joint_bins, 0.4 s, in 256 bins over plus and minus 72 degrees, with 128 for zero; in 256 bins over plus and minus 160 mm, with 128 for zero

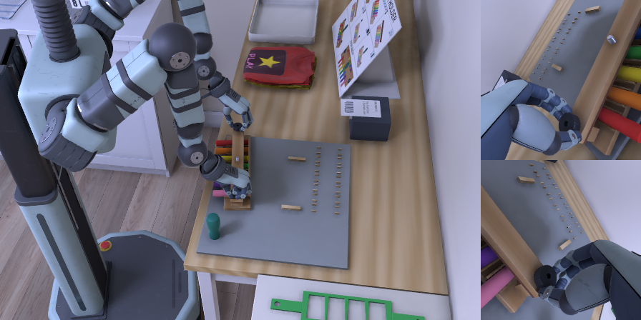R joints 132 -9 16 135 21 38 24, 413 -144 850, 0 -1 -100, 100 -2 0, 10, tips 16 23 104, 19 53 106, 5 39 99, -9 36 47. L joints 128 15 18 129 5 31 -32, 436 117 851, 0 1 -100, -90 44 0, 20, tips 11 -22 105, 19 -54 105, 5 -55 105, -9 -37 47. Torso joints 712. Base. Camera 379 -1062 1908, 4 70 -71, 100 -9 -4

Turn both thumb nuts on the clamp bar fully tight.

128 128 128 128 128 128 128 0 125 123 132 128 127 127 128 128 129 128 128 128 128 128 128 128 128 128 128 16 128 128 128 128 128 128 128 128 128 128 128 128 128 128 128 128
